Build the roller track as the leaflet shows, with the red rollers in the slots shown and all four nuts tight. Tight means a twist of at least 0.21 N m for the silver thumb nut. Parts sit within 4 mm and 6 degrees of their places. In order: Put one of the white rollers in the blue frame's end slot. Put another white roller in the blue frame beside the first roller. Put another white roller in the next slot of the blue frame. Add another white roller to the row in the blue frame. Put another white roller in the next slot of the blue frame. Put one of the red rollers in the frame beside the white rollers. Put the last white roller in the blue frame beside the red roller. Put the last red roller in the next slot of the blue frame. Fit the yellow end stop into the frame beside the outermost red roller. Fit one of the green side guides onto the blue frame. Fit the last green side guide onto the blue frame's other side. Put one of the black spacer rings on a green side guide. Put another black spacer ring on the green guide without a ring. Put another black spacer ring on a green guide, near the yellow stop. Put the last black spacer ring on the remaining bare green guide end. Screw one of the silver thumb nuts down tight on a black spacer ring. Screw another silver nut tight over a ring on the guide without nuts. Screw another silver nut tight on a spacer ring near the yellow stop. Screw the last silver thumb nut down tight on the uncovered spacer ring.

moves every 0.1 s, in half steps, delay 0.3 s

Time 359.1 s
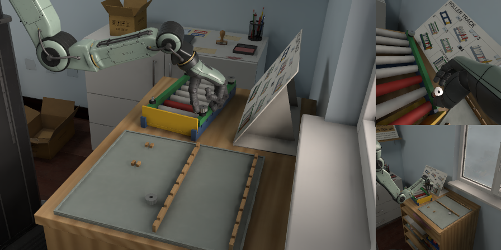C530 R515645539500600500596500526030t517529649i531578649m508579649r486549575e403607540

R506504430t497497501
R525504443m498486497
R534504465i497492499m499488497
R538500500i497490499m500498500
R532498531i499496500m500502501
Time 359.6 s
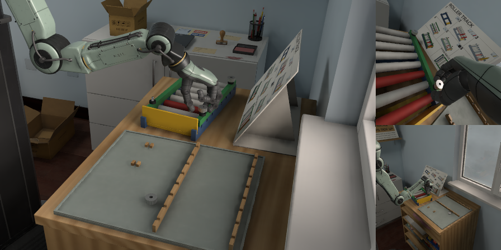C530 R513645531501600501596499527032t520534648i533588651m509582650r486548578e405606536

R513500552i501500500m500503501r500500501
R491500562i501501500
R469500556t509506500
R457500539t515513500i500501500
R461500504t509512499
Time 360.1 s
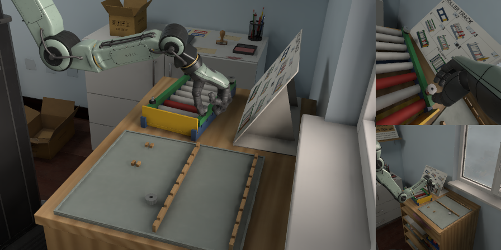C530 R519645535500600500596500526037t507523649i531578650m508579650r486548579e408605538

R469502468t501502499
R489502444t498499500
R508502431
R525504443t498498500m498486496
R535504463i497492499m499488496
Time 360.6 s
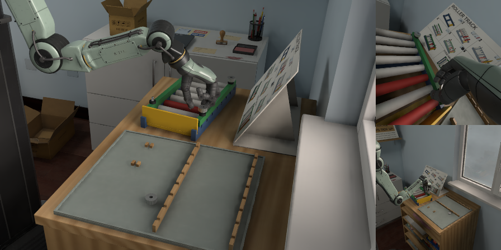C530 R511644535501600500596499527031t521535648i531579650m510591652r486548579e401608539

R537502497i497490498m500498499
R532500531i499496499m500502501
R513500552i501500500
R491498562t501501500
R470500554t509506500
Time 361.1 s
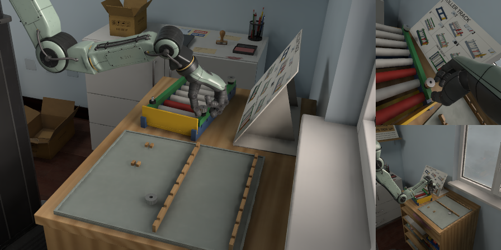C530 R519645530500600501596500527026t518532648i530577649m508577649r486548579e410604536

R458500538t515513500i500501500
R462500502t509512499
R469502468t501502500
R489502444t498499500
R506504430
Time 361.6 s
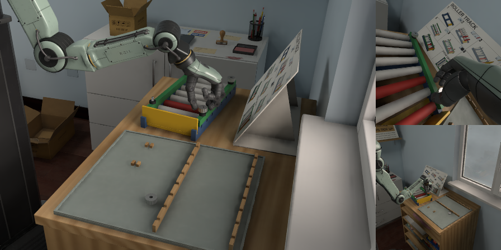C530 R513645540500600500596500527027t521533649i531579650m508579650r486548579e402608540

R525506443m499487497
R535504463i497492499m500489497
R538502500i497490498m500498499
R531498532i499497499m500501500
R511500552i501500500m500503501
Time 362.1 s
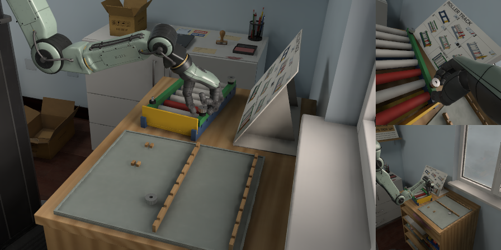C530 R515645528500600501596500527029t520534649i532584650m508579650r486548579e407606536

R492498560t501501500i501501501
R470500554t509506500
R459500540t514513500
R461502504t508512499
R469502468t501502500
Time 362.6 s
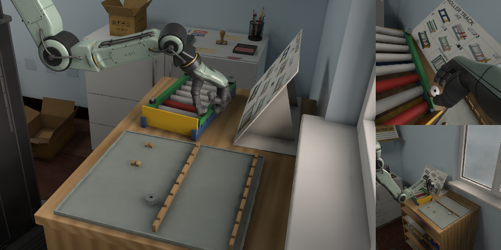C530 R517645537500600500596500527038t511522649i531579650m508579650r486548579e406606539

R489500444t498499500
R508502431m499494498
R525506443t498498500m498486497
R534506461m499488497
R523502480i497490498m500498500
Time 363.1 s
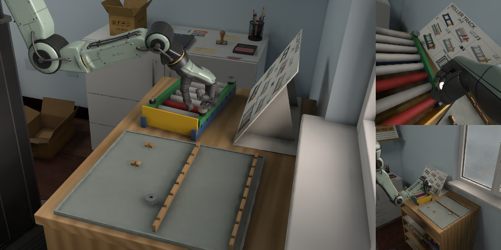C530 R511645534501600501596499527033t520534649i532582651m509590652r486548579e402607538

Ri499496499m500502500
Ri500500499
R501500503i501502500
R505500504
R516500518
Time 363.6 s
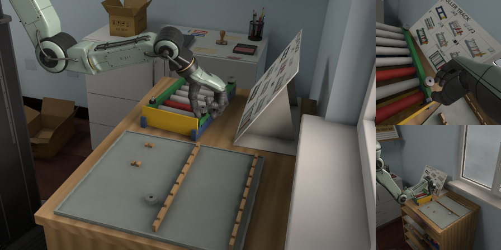C530 R517645527500600500596500526026t519533649i530577649m508579649r486548579e407605535

R522500537
R509500551
R491498557
R471500553t510507500
R458500538t515514499
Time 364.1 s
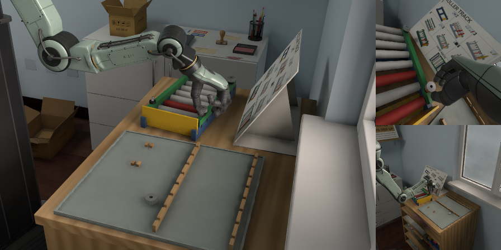C530 R520645532500600500596500526032t514529649i531579650m508579649r486548579e409605537

R462500502t509512498
R469502468t501502499
R489502444t498498500
R506504430t497497501
R524506445m499486498
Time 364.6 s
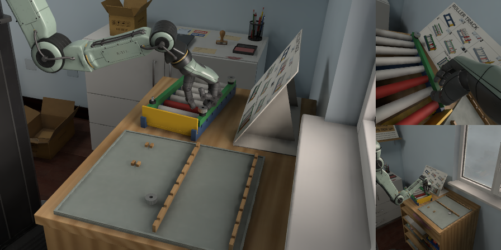C530 R511645539501600500596500527026t523536648i531579650m508582650r486548579e400608540

R537504464i497491499m500489498
R538502498i497489499m500498500
R532500531i499496500m500502500
R510500553i500501500
R489498561
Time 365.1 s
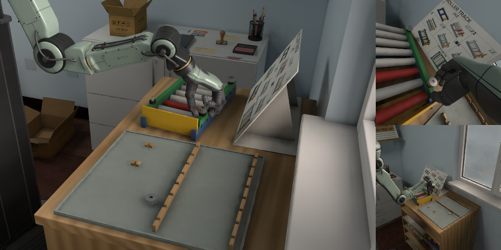C530 R517646527500600501596500527026t520533649i531580650m508576650r486548579e409605536

R470500554t509507500
R460500539t514514499
R462500502t507511498
R469502468t501502500
R489502444t498498500
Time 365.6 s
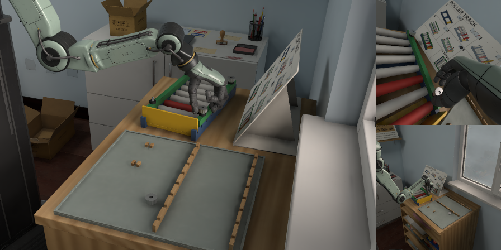C530 R514645540500600500596500527028t520532649i531579650m508579650r486548579e403607540

R506502430
R525504443m498487497
R535504463i498491499m499488497
R537502497i498490498m500497499
R532500531i499497499m501501500
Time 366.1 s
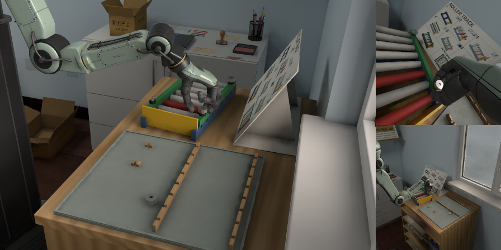C530 R513645531501600501596499527033t520533648i533588651m508582651r486548579e404607537

R512500554m501503501
R492498560i500501501
R470500554t509506500
R460500539t514514500i501501500
R462500502t507511500
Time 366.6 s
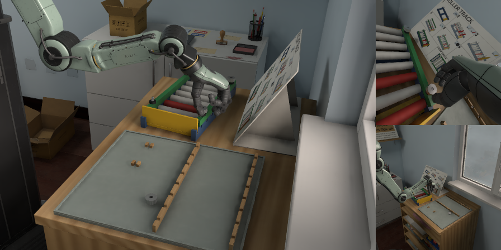C530 R518646535500600500596501526037t509522648i530578650m508579650r486548579e408605538

R469502468t501502500
R489502444t498499500
R508504431t497498500m498494498
R525506443m497486496
R534504461t499499500i497492499m499489497
